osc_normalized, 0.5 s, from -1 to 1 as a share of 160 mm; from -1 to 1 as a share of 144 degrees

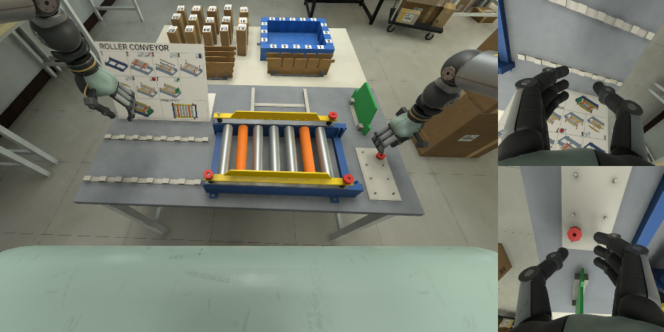R 552 -513 86, 0 1 -100, -15 99 1, 40, tips 0 -30 145, 23 28 146, 0 28 147, -23 28 146. L 568 402 231, 0 1 -100, -18 98 1, 38, tips 0 29 145, 23 -27 147, 0 -27 147, -23 -27 146. Base. Head 0 60. Camera 122 0 677, 50 0 -87, 0 -100 0

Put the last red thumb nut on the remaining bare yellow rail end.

[-0.037, -0.065, -0.138, -0.003, 0.000, 0.040, 0.36, 0.000, 0.000, 0.000, 0.000, 0.000, 0.000, 0.000, 0.000, 0.000, 0.000, 0.000, 0.000, 0.000, -0.002, 0.001, 0.000, 0.000, 0.000, 0.39, 0.000, 0.000, 0.000, 0.000, 0.000, 0.000, 0.000, 0.000, 0.000, 0.000, 0.000, 0.000, 0.000, 0.000, 0.000, 0.000, 0.000]
